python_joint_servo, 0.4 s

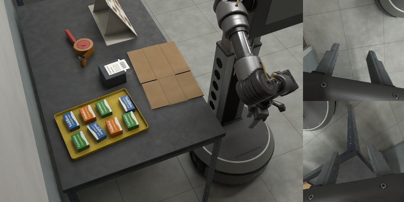R joints 79 19 -125 120 -71 -21 126, 326 -222 100, -9 -19 -98, 91 -41 0, 50. L joints 78 27 -112 83 -58 -2 32, 526 212 95, -5 -10 -99, -91 42 0, 50. Torso joints 873. Base. Camera 1040 -994 1397, -59 25 -77, 41 91 -2
right.servo_j([1.371, 0.332, -2.182, 2.098, -1.246, -0.374, 2.202])
right.gripper.move(0.050)
left.servo_j([1.362, 0.463, -1.953, 1.449, -1.021, -0.040, 0.555])
left.gripper.move(0.050)
torso.move(0.873)
base.move(0.000, 0.000, 0.000)

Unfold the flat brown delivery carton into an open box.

right.servo_j([1.370, 0.332, -2.182, 2.098, -1.245, -0.375, 2.201])
left.servo_j([1.362, 0.463, -1.953, 1.451, -1.021, -0.041, 0.557])
base.move(-0.075, 0.000, 0.001)
